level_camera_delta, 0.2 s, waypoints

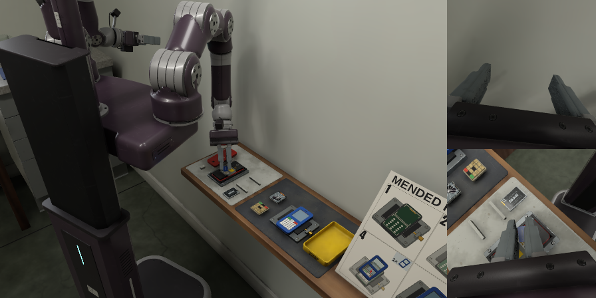R 3 766 995, 6 77 -64, -100 1 -8, 15. L -284 471 1400, 75 29 60, 66 -26 -70, 94. Base. Camera 821, 0 57 82, 100 0 0

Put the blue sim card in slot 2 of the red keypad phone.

R499501510499472499499 L500500500 B500500500
